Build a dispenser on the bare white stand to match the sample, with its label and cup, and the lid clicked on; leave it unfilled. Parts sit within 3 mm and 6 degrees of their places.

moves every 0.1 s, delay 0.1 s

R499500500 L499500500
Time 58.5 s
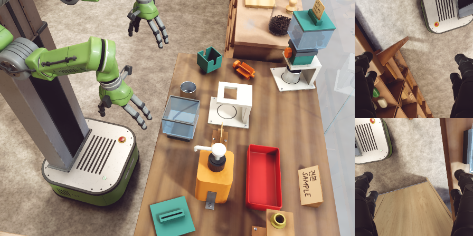C552 R461680396510599504591492460126t518426647i518574647m482574647r482426647e388644420 L474680492501600491418506557126t518574647i518426647m482426647r482574647e404644519

R499497500 L499497500
R499490500e500491500 L499490500e500490500
R499481500e500482500 L499481500e500482500
R499475501e500477500 L499475500e500477500
R499474501e500476500 L499474501e501476500
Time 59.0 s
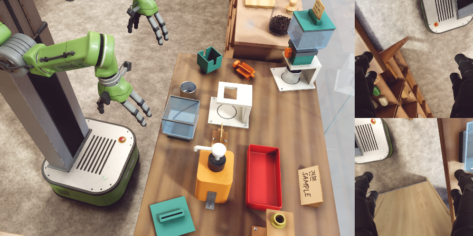C552 R461675396510599504591492460126t518426647i518574647m482574647r482426647e388640420 L474675492501600491418506557126t518574647i518426647m482426647r482574647e404640519

R500476500e500476500 L499476501e500476500
R500482500e499479500 L500482501e499480500
R499490500 L500491500
hold
hold
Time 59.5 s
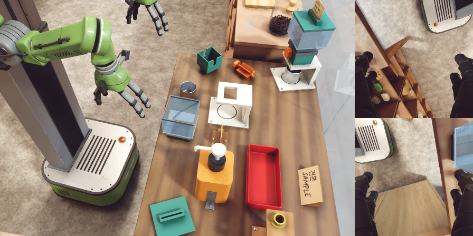C552 R461666396510599504591492460126t518426647i518574647m482574647r482426647e388629420 L474666492501600491418506557126t518574647i518426647m482426647r482574647e404629519

hold
hold
R499497501498500496500t500504500i500496500m500496500r500504500 L501499502501500499500t500495500i500505500m500505500r500495500
R499495501496501492500t500510500i500490500m500490500r500510500 L505499505502501498500t500490500i500510500m500510500r500490500
R497493501494501485500t500512500i500488500m500488500r500512500 L511498509504502496500t500488500i500512500m500512500r500488500
R496490501491502479500t500510500i500489500m500489500r500511500 L516498513506503495500t500490500i500511500m500511500r500489500
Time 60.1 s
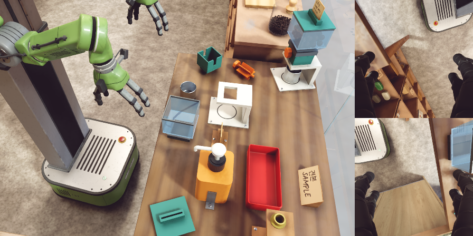C552 R461665396515599501590486460123t518431647i518569647m482569647r482431647e385632421 L476666493502600493419506558122t518569647i518431647m482431647r482569647e405630518

R496487502490502475500t500507500i500489500m500489500r500511500 L521497516508503494500t500493500i500511500m500511500r500489500
R497487502490502476500t500505500i500489500m500489500r500511500 L524497518510504493500t500495500i500510500m500510500r500490500
R498489501492502481500t500505500i500489500m500489500r500511500 L526497519511504492500t500495500i500504500m500504500r500496500
R499492501495501488500t500506500i500489500m500489500r500511500 L526498519511504492500t500494500i500504500m500504500r500496500
R499496500498500494500t500507500i500489500m500489500r500511500 L527498519511504492500t500501500i500506500m500506500r500494500
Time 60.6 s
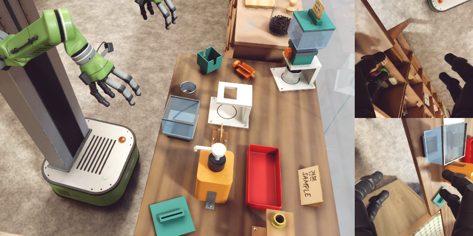C552 R461659396550585484577448462092t518443647i518552647m482552647r482448647e365642428 L487665501513599506423506564094t518556647i518447647m482447647r482553647e410630517

R500499500t500508500i500489500m500489500r500511500 L527498519511504493500t500490501i500524499m500524499r500476499
Rt500509500i500489500m500489500r500511500 L527498520511504493500t500499500i500501500m500501500r500499500
Rt500509500i500488500m500488500r500512500 L526498519511504493500t500493500i500505500m500505500r500495500
Rt500509500i500488500m500488500r500512500 L523498517510504494500t500502499i500489500m500489500r500511500
Rt500509500i500494500m500494500r500506500 L519498514509503495500
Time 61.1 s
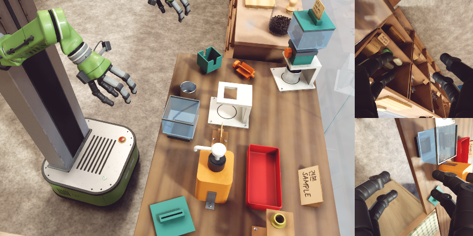C552 R461658396554582482574443464064t518456647i518536647m482536647r482464647e362643429 L502664511526594523429503570078t518550647i518456647m482456647r482544647e416633515

Rt500511500i500495500m500495500r500505500 L513498510506502496500
Rt500512499 L508499506504502497500
Rt500507498i500486496m500486496r500514496 L503499503
Rt500502500i500499500m500499500r500501500 Li500499500m500499500r500501500
Rt500504500i500495499m500495499r500505499
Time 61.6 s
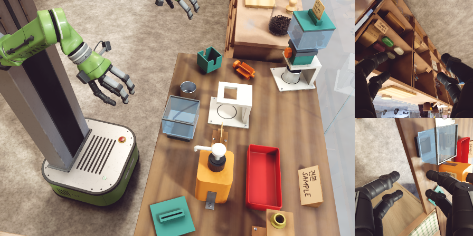C552 R461658396554582482574443464039t518471646i518526647m482526647r482474647e363643429 L509663516533589531432500573086t518551647i518450647m482450647r482550647e419635515

Rt500502501i500506501m500506501r500494501
hold
hold
hold
hold
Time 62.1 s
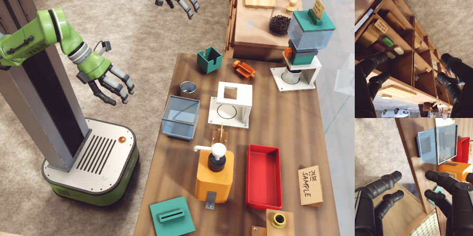C552 R461658396554582482574443464038t518473647i518527646m482527646r482473646e363643429 L509663516533589531432500573086t518551647i518449647m482449647r482551647e419635515

L499499501
hold
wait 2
B503497496
B512490485
B525479471
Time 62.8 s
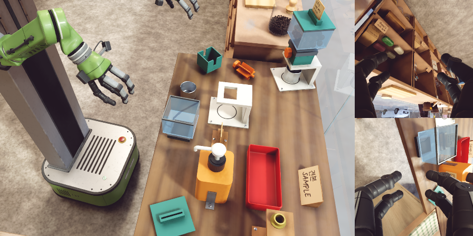C552 R461658395554582482574443463038t518473647i518527646m482527646r482473646e363643429 L509663515533589531432500573086t518551647i518449647m482449647r482551647e419635514

B536470458
B540466452
B539467453
R500500498500500500500 B533472462
R495497505 B521482475
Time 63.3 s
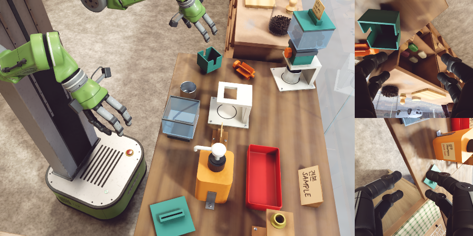C552 R462659364551582475568444453038t518473647i518527646m482527646r482473646e368643413 L526664476537589526443500582086t518551647i518449647m482449647r482551647e436635489

hold
hold
hold
hold
hold
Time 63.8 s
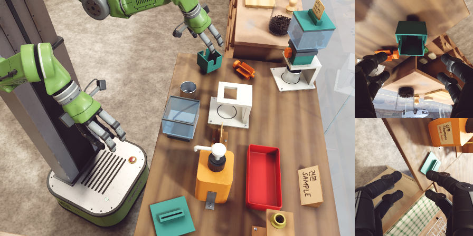C552 R458657358550582472565443451038t518473647i518527646m482527646r482473646e368642408 L528663467539589524446501584086t518551647i518449647m482449647r482551647e439635482

hold
hold
hold
hold
hold
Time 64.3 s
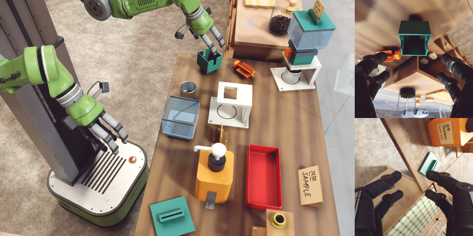C552 R460659355550582472566443450038t518473647i518527646m482527646r482473646e369643407 L530663464538589524447500585086t518551647i518449647m482449647r482551647e440635481

R501500502499498501500 L499503502
R506502498497494503500e510503494 L501509500
R510504495495489506500e517506491 L501515500e500503500
R514506494493485509500 L501520500e496507502
R518507493492479511500 L502525501
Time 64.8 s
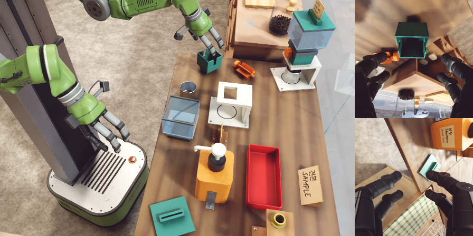C552 R462659356549583473572444458038t518473647i518527646m482527646r482473646e372644406 L529667466538589524446500584086t518551647i518449647m482449647r482551647e440636481

R522509492490474513500 L502528503
R524510492489471515500 L502527503
R526510492489469515500 L502524503t500496500i500502500m500502500r500498500
R526510490490467515500 L502519502t500497500
R526511489491466514500 L501514502t500493500i500509500m500509500r500491500
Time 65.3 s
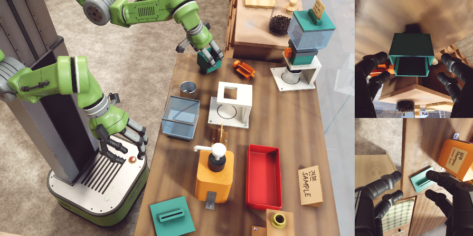C552 R473664351538590479592462505038t518473647i518527646m482527646r482473646e388642397 L531680467538589524447500584085t518551647i518449647m482449647r482551647e438641482

R524511488492465514500 L500509501t500497500i500504500m500504500r500496500
R522511486492465513500 L500505501t500492500i500508500m500508500r500492500
R519510483494465512500 L499502501t500492500i500510500m500510500r500490500
R517511481495465512500 Lt500492500i500505500m500505500r500495500
R515511479496464512500 Li500505500m500505500r500495500
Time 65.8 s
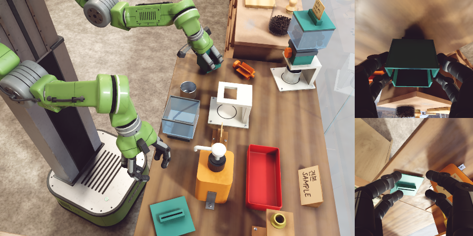C552 R485671344525596487577489563038t518473647i518527646m482527646r482473646e406636387 L532685467538589524447500585067t518541647i518459647m482459647r482541647e438643482

R514511477496464511500 Li500505499m500505499r500495499
R513511475497464510500 Lt500492499i500514498m500514498r500487498
R513511475499464510500 Lt500486498i500522496m500522496r500479496
R512510476500465509500 L499497500t500485497r500478496
R511509478500467508500 L499494500
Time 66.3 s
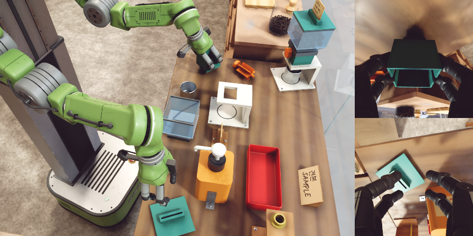C552 R492677331510599495523503597038t518473647i518527646m482527646r482473646e422628375 L532685467538589524447500585061t518539647i518462647m482462647r482539647e438643482

R509508481501472506500 L499489498
R507506486501478504500 L499486495500501500500
R504504491501485503500e513488490 L499482491501509503500e504496498
R502502494500491502500e508491494 L498481488501518507500
R500500497500495500500 L499480484501525510500
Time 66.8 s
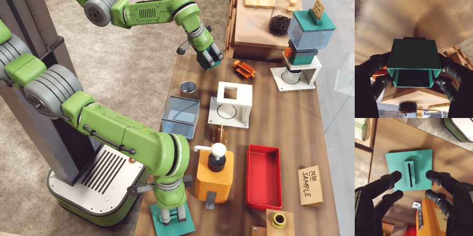C552 R497681322501600500477500597038t518473647i518527646m482527646r482473646e432620366 L532680465538590523451499587061t518538647i518462647m482462647r482538647e439641482

L499481481501527510500
L499482479501528509500
L499482478500528508500
L499482477500529507500
L499482478499529506500
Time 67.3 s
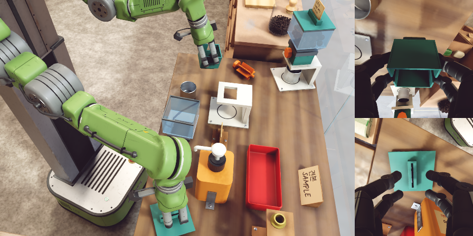C552 R497681321500600500473500596038t518473647i518527646m482527646r482473646e433620365 L531670454531595509497492600061t518538647i518462647m482462647r482538647e444634479

R499499501 L499482478499529505500
L499483478499528505500
L499483478498529504500e515494493
L499482478497529503500e516496493
L500483479497529502500e516497493
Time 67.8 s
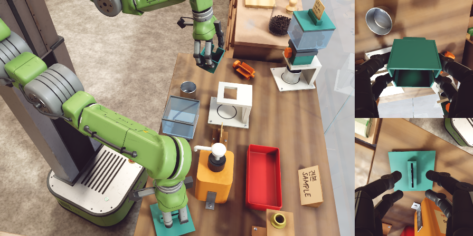C552 R497681321501600500473500596038t518473647i518527646m482527646r482473646e433620366 L530661442522597494548495588061t518538647i518462647m482462647r482538647e451629476

L501483478497529501500e516493493
L503487479496529500500
L506488479495529499500
L510492480495529498500
L513494480495529498500
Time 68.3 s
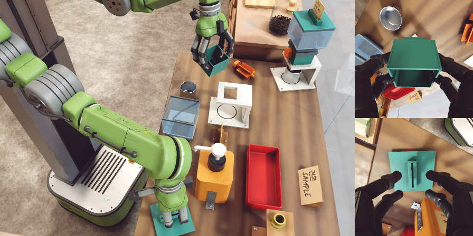C552 R497681321500600500473500596038t518473647i518527646m482527646r482473646e433620366 L531654430513597478585500552061t518538647i518462647m482462647r482538647e459625473

L516498480494529497500
L518499480493528496500
L517501482493528495500
L515501484493526494500
L512503488494520495500
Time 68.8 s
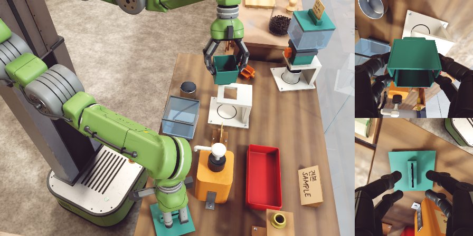C552 R497681321500600500473500596038t518473647i518527646m482527646r482473646e433620366 L539653418502594465600499503061t518538647i518462647m482462647r482538647e470621469

L508504491496512496500
L504505495
L501505498499501499500
L500504500
L500502501
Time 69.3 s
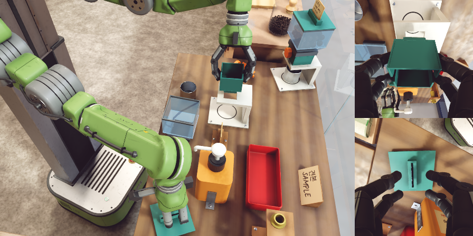C552 R497681321500600500473500596038t518473647i518527646m482527646r482473646e433620366 L543655413499591459598494483061t518538647i518462647m482462647r482538647e475621467

hold
L499500501
hold
hold
hold
